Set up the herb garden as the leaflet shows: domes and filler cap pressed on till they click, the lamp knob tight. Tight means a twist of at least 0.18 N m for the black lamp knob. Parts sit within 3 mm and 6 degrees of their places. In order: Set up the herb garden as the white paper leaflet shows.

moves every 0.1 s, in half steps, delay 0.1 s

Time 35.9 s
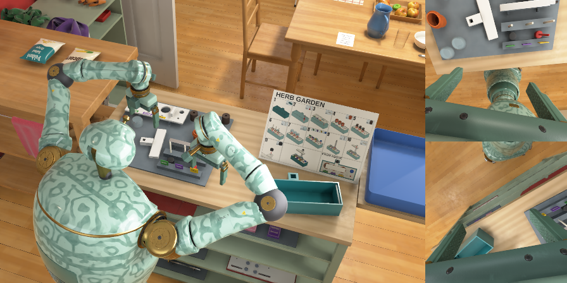C546 R502778481500600500420500559110e544743426 L442779547500600500580500440110e371737557

hold
B501501502
B504502507
B508504513
R499500502 L499500502 B512507519
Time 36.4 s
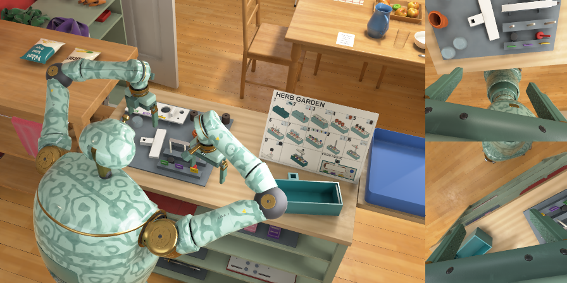C546 R502778483500600500419500558110e545743428 L440779548500600500581500442110e370737558

B515509525
B518511530
B520512534
B522513537
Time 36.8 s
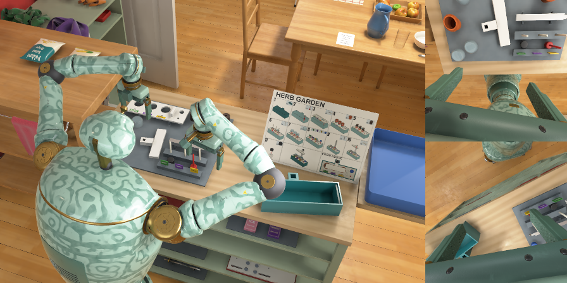C546 R498778499500600500414500552110e545743445 L431779559500600500586500448110e362737562

B523514538
B524515539
B523514538
B521513535
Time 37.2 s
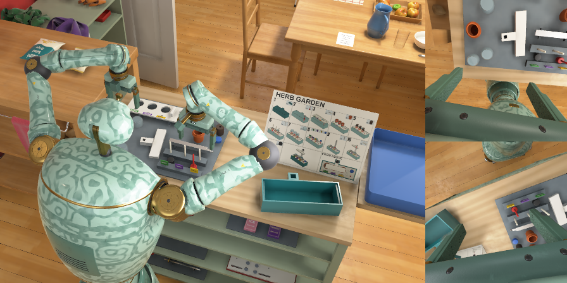C546 R491778520500600500409500541110e544743472 L417779572500600500591500459110e348737567

B519511531
B516509527
B513508522
B510506516
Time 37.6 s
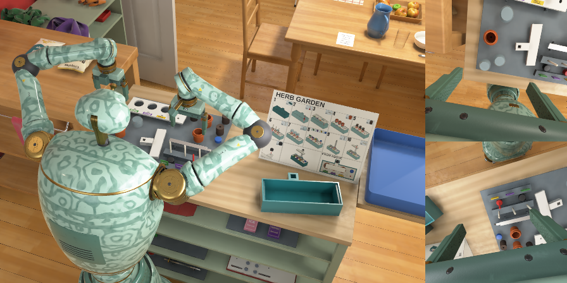C546 R483778536500600500406500533110e540743494 L406779581500600500594500467110e336737570

B506503509
hold
hold
hold
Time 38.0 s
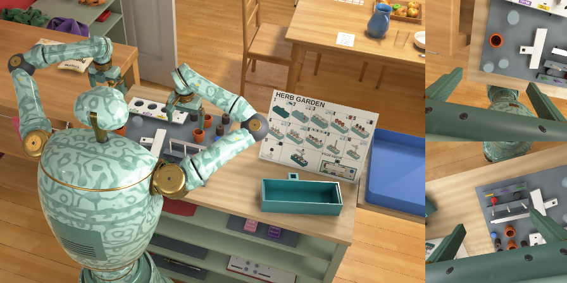C546 R481778540500600500405500531110e539743501 L403779583500600500595500469110e332737571

hold
R505514504497512501460 L474500495508500497500
R510530507492524503460 L448498485516500494500
R510538507489530504460 L431496482521500492500
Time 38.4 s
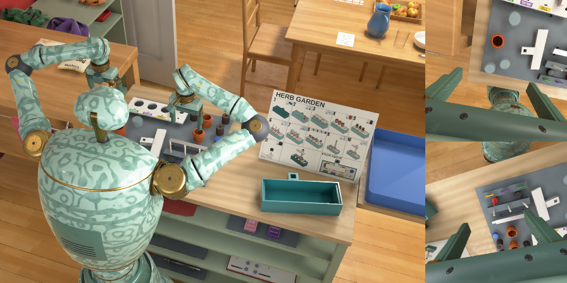C546 R482780541499600499407500536077e539744501 L399779583502600504595500469110e330738570

R511542509491530505460 L427498482523500493500
R513546510491530505500 L425498481525500494500
R511546509493530506500 L425496481525500494500
R509546509493530506500 L423496480523500493500
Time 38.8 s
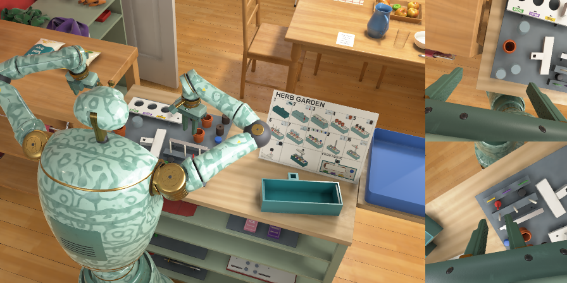C546 R485790543494599492418500557030e541751502 L383779579508597522595500469110e312743561

R511548509493528506500 L423498480523500493500
R511546509493524506500 L423498480523500493500
R507542508496522505500 L425496481522498495500
R503524503 L432494484520498496500
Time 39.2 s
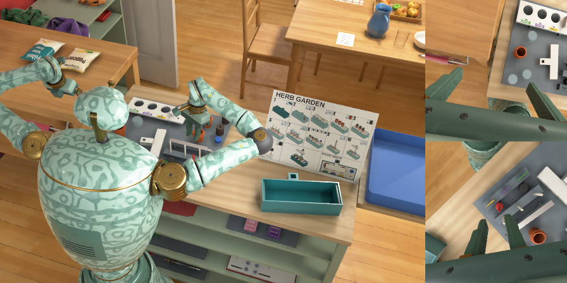C546 R487801545488599488430500572030e544758502 L367778575514591539595499469110e295755547

R502508501500504500500 L443494489515500496500
L468494494
L490498498502500501500
hold
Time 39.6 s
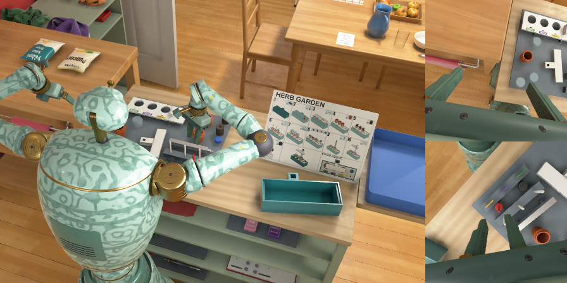C546 R487803545487598488433500575030e544761501 L357777573516587547595499469110e287766536

hold
L498498499
hold
R498498499
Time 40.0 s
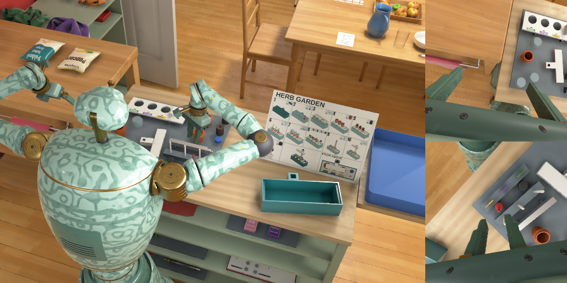C546 R487803545487598488433500575030e544761501 L357777573516587547595500469110e287766537

hold
hold
R501498498
hold
hold
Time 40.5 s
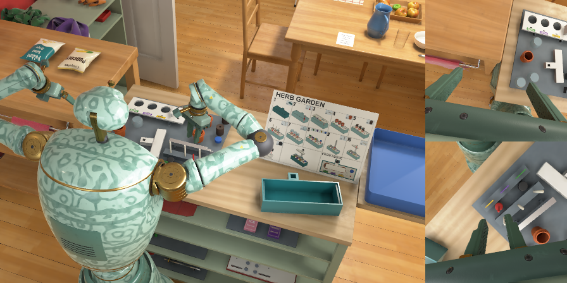C546 R487802545487598488433500575030e544761501 L357777573516587547595500469110e287766537

R500504500 L500506500
R499520502e504522506 L502522505498500499500e502520505
R499538502e507542510 L504544511496500500500e504538515
R501548503497500501500e509552513 L505560518495500502500e507548519
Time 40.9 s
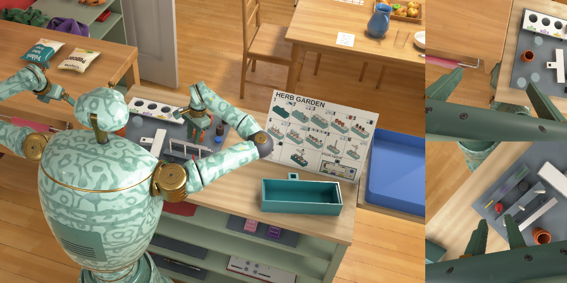C546 R487806545487598488433500574030e545762502 L358781573516587546595499469110e287768537

R502546501e510552511 L507564519494500504500e507546519
R499538497e508548510 L505554513495500502500e507542519
R500522496503500499500e507536508 L503534508497500501500e506534516
hold
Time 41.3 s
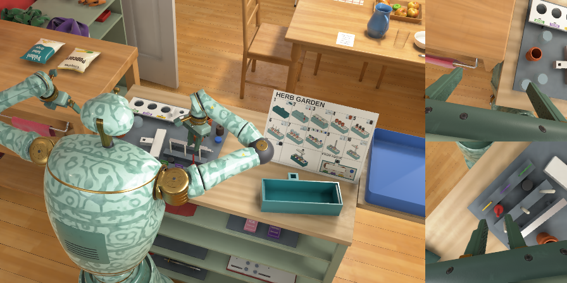C546 R487815545487598487433501574030e546773504 L359794577514589542595500469110e289778541

R499498497
L499498497
hold
hold
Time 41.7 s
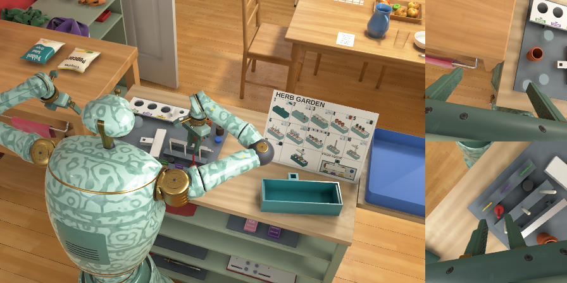C546 R487815545487599489433500574030e547775505 L359794577514589543595500469110e289780542

R501506503500498500500
R500514504
R500534504
R499554502
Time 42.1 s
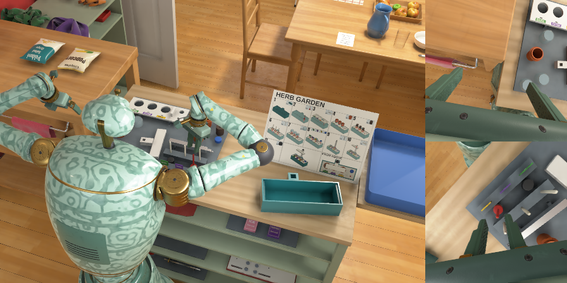C546 R487818546487598488433500574030e547776505 L359794578514589542595500469110e289780542

R500558500
R501548498
R500528500502500501500
R500512500
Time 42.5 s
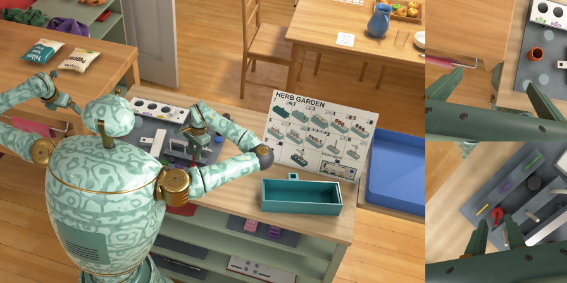C546 R487829546487598488433500574030e548782505 L359794578514589542595500469110e289780542

R500504500
hold
R498500499
hold
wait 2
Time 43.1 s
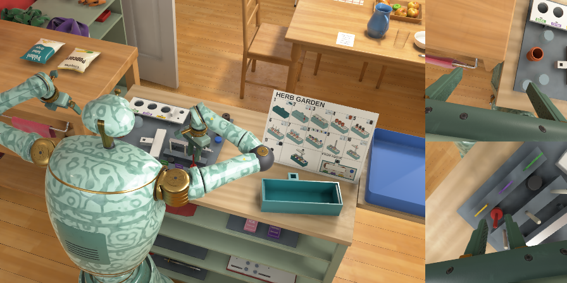C546 R487830546487599489433500574030e548783505 L359794578514589542595500469110e289780542

R501500498500500500470
hold
hold
R500498500
R500482500
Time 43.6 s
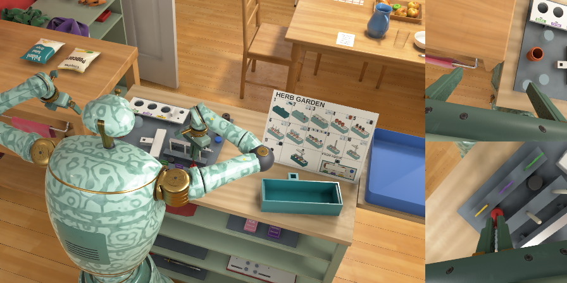C546 R487830546487598489432500574006e548783504 L359794578514589542595500469110e289780542

R500452500
R504430495500504500500
R515424491500510500500
R533436486497520501500
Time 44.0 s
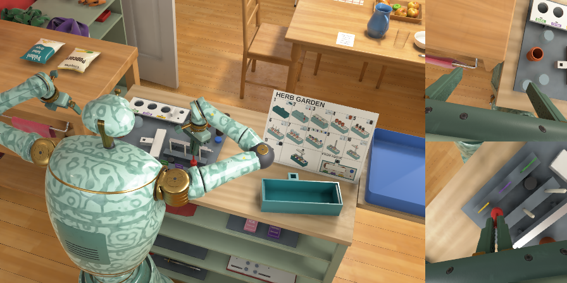C546 R487821546487599489433499575006e548779504 L359794578514589542595500469110e289780542

R546460481497528501500
R553478480500534500500
R556486479501536498500
R555492481498536499500
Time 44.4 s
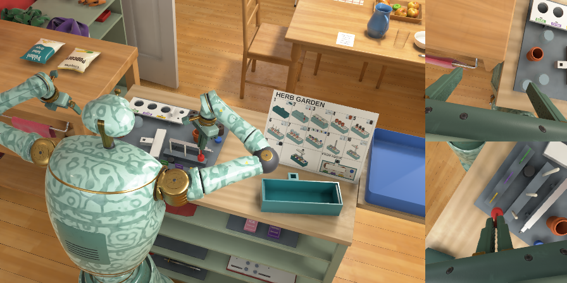C546 R496811543484598492449499586006e551776494 L359794578514589542595500469110e289780542

R555494481498536499500
R557494482500536500500
R556494479500536500500
R556494479501536498500
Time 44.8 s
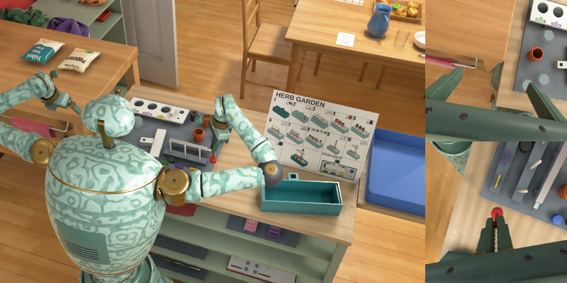C546 R509810538482598496475500597006e553778481 L359794578514589542595500469110e289780542

R555494481499536497500
R557494482498534499500
R558496480500534500500
R556496479500536500500
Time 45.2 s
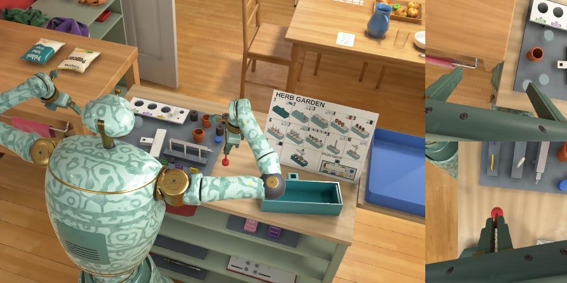C546 R521809534482598500501500600006e554780470 L359794578514589542595500469110e289780542

R556494479498536499500
R557494482498536499500
R557494482501536498500
R557494482501536498500
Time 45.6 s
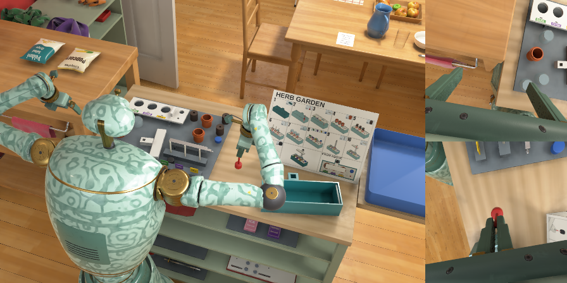C546 R533808530483598505528501596006e553782462 L359794578514589542595500469110e289780542

R556494479500534500500
R556496479498534499500
R558496480498536499500
R557496482500536500500
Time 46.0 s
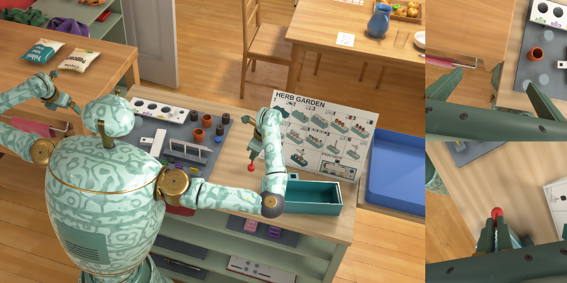C546 R546807526485598509552500585006e552784456 L359794578514589542595500469110e289780542

R557498482500536500500
R558498480501536498500
R558498480501536498500
R558498480498536499500
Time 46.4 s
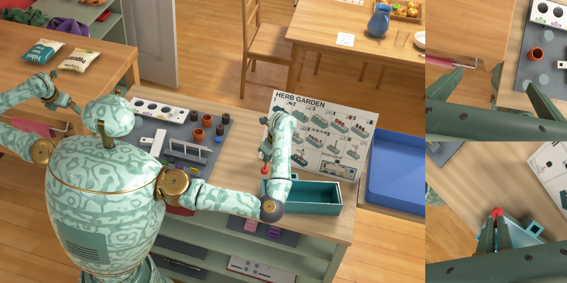C546 R559806521488598513574500568006e551785452 L359794578514589542595500469110e289780542

R558498480498536499500
R558498480500536500500
R558498480500536500500
R558500480501536498500
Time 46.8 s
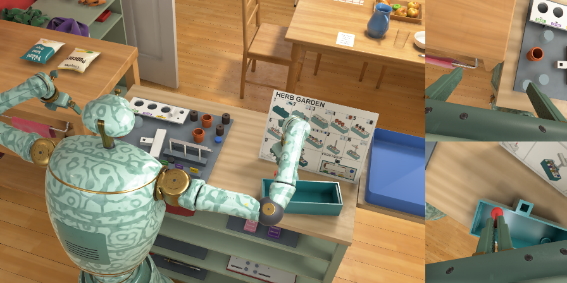C546 R571806517491598515589501545006e550785450 L359794578514589542595500469110e289780542

R558500480501534498500
R559498481498534499500
R558498480498536499500
R558498480501536498500
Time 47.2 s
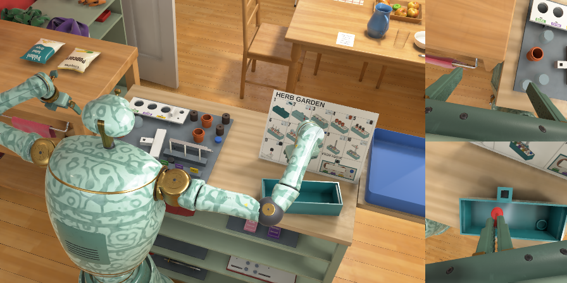C546 R584806513496599517598501520006e550785450 L359794578514589542595500469110e289780542

R558498480501536498500
R558498480500536500500
R559498481498536499500
R558498480498536499500
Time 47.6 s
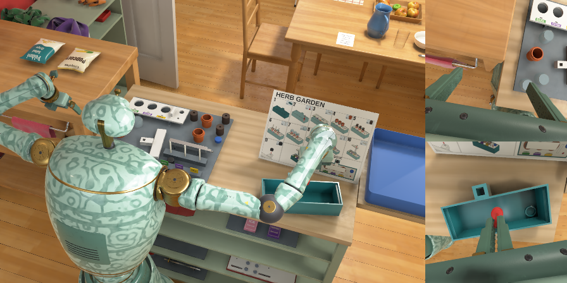C546 R597806508500598517600501493006e551784453 L359794578514589542595500469110e289780542

R558500480501536498500
R558502478501536498500
R560506479498536499500
R554512483498534499500
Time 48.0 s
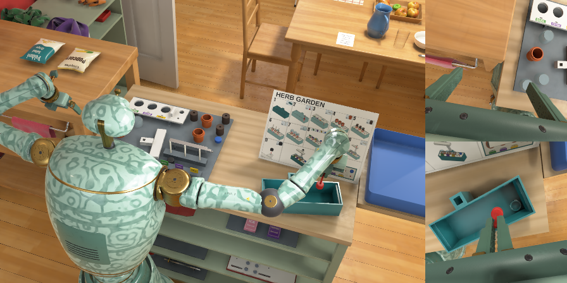C546 R609806503505599516594501466006e552783458 L359794578514589542595500469110e289780542

R546518486499528497500e503492521
R532516488501520498500e501492512
Re500494504 Le499498497
hold
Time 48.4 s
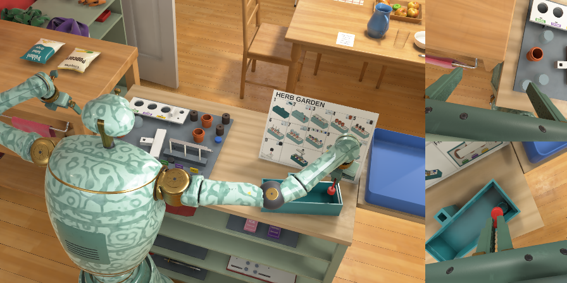C546 R619809500508599514585501447006e553781463 L359794578514589542595500469110e289779541

hold
R500498500
R503500499 L500498500
hold
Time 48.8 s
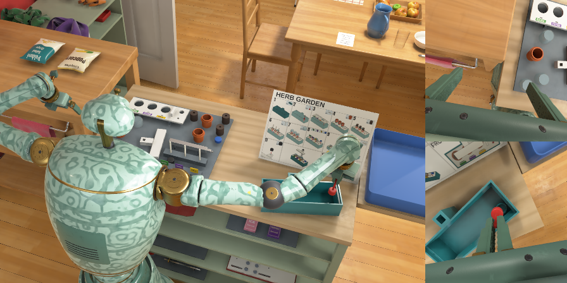C546 R619810500509599515585500447006e553781463 L359794578514590542595500469110e289779541

R502500501
R501500498500502500500
hold
hold
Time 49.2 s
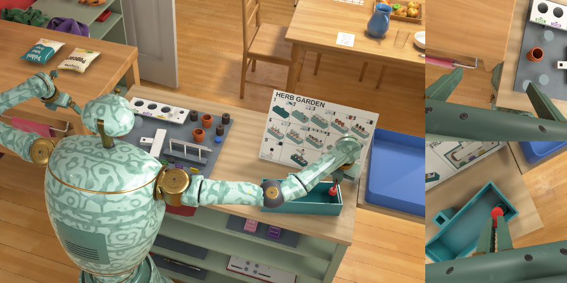C546 R620810500509599515584500446006e553781464 L359794578514589542595500469110e289779541

hold
R500506491496500498500
R501518483
R501542487
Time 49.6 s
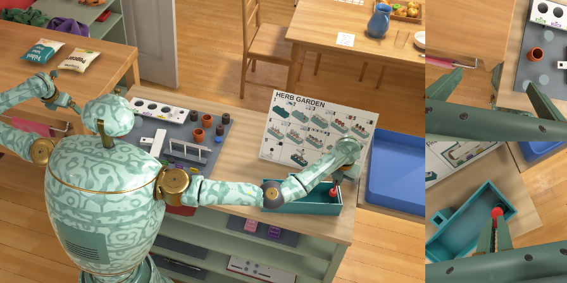C546 R620811498510599513584499446006e553781463 L359794578514589542595500469110e289779541

R501562494
R498562499
R498548499501500498500
R500528500
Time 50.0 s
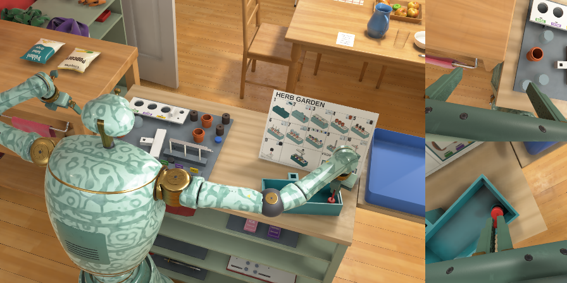C546 R620823497510599513584498446006e552784458 L359794578514590542595500469110e289779541

R501512498
hold
hold
hold
R497506501
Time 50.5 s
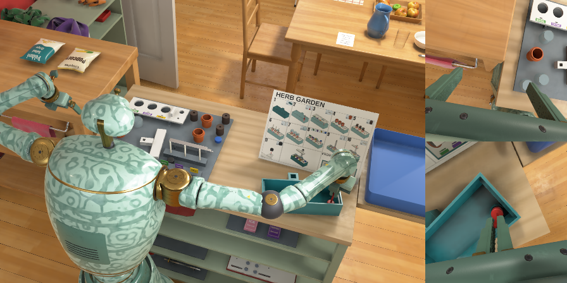C546 R620826497510599513584498446006e552784456 L359794578514589542595500469110e289779541

R497510503497498501500
R497510501
R500508500500500500500
R501508498
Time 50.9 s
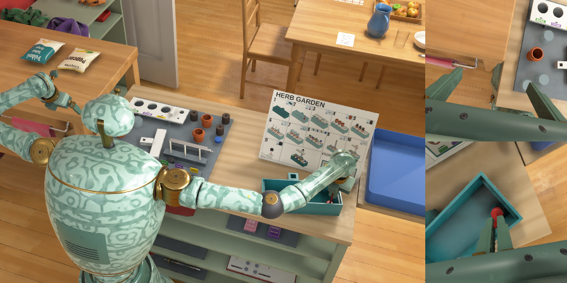C546 R620828498510599512585498447006e552784456 L359794578514589542595500469110e289779541

R501506498
hold
R498500499
hold
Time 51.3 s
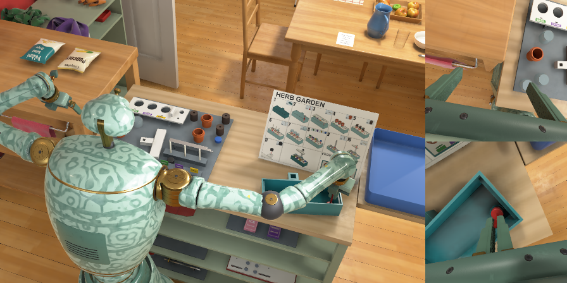C546 R620829498510599512585498447006e552785456 L359794578514589542595500469110e289779541

hold
R500504500
R500510500
R498508499
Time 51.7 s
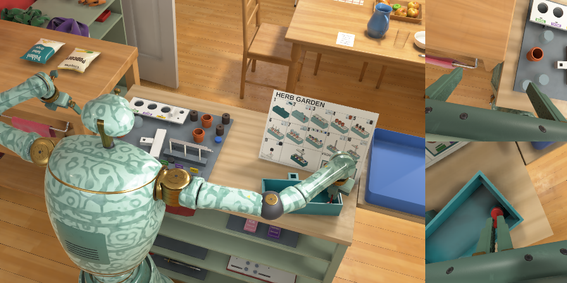C546 R620830498510599512585498447006e552785455 L359794578514589542595500469110e289779541

hold
hold
hold
R500500500500500500522
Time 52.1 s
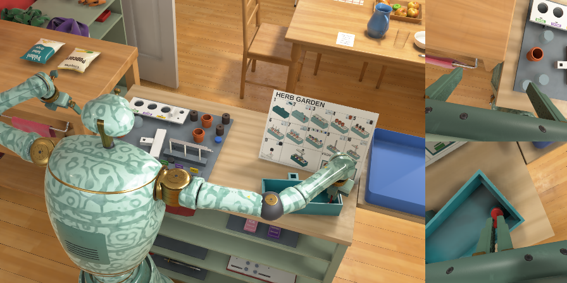C546 R620831498510599512585498447006e552785455 L359794578514589542595500469110e289779541

hold
hold
hold
R500492500
R498466499
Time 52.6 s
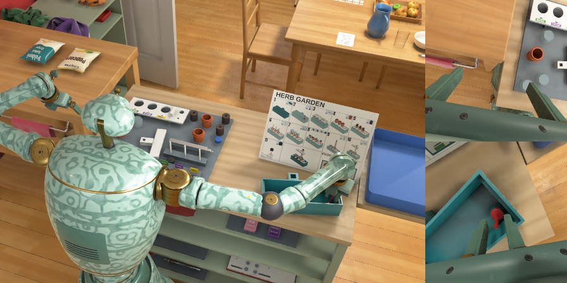C546 R620831498510599512585498447028e552785455 L359794578514589542595500469110e289779541

R495440502
R470438522
R442450544500498500500
R425472558500496500500
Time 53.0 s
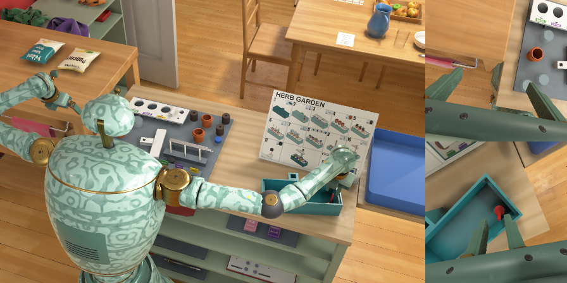C546 R617821500510599513585498447028e552784456 L359794578514589542595500469110e289779541

R416492563499496502500
R412504567499494502500
R412506567
R412506567499496502500
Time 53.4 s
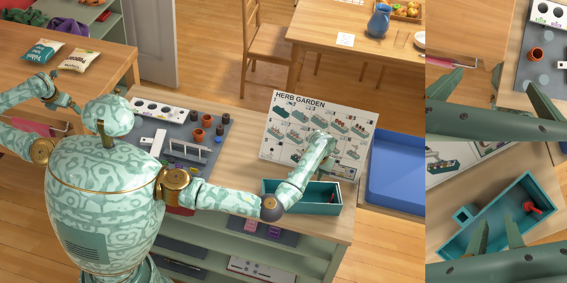C546 R600818513511599513586497449028e551784452 L359794578514590542595500469110e289779542

R412506567499496502500
R411506569501496503500
R412506567501494503500
R412506567
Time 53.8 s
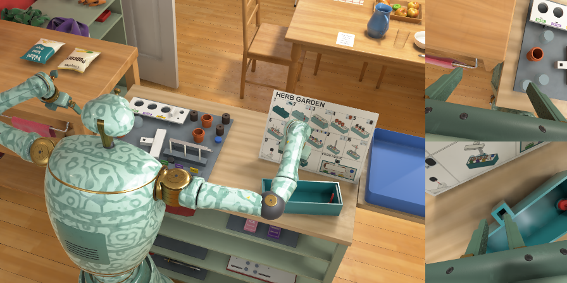C546 R582819528510599513587497452028e552784456 L359794578514590542595500469110e289779542

R412506567501496503500
R412506567501496503500e509496553
R414506566499496502500
R414504566500496500500
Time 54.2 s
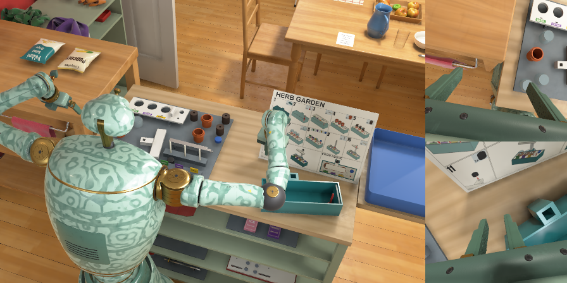C546 R563821543509599514589499454028e554784466 L359794578514589542595500469110e289779542

R414506566500496500500
R414504566502496501500
R414504566502494501500
R414506566
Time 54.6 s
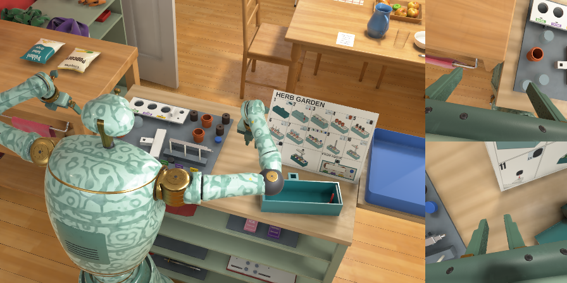C546 R545822558508599514590498457028e554785482 L359794578514589542595500469110e289779542

R414506566500496500500
R414504566501496503500
R414504566502496501500
R414504566502496501500
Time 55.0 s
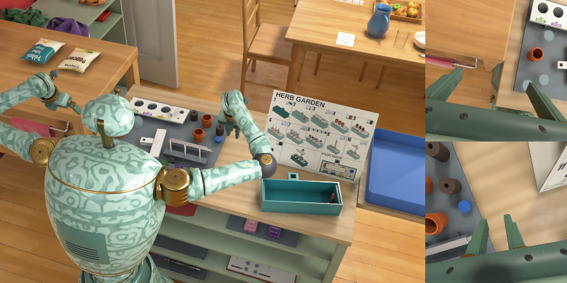C546 R526823573507599514592499460028e549785500 L359794578514590542595500469110e289779542

R414504566502496501500
R414504566502496501500
R414504566502494501500
R417504565
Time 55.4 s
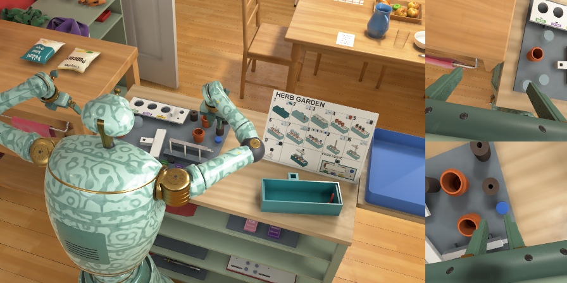C546 R507824588507599515593499462028e539785519 L359794578514589542595500469110e289779542

R416504567502496501500
R414504566502496501500
R414504568502496501500
R416504567502496501500
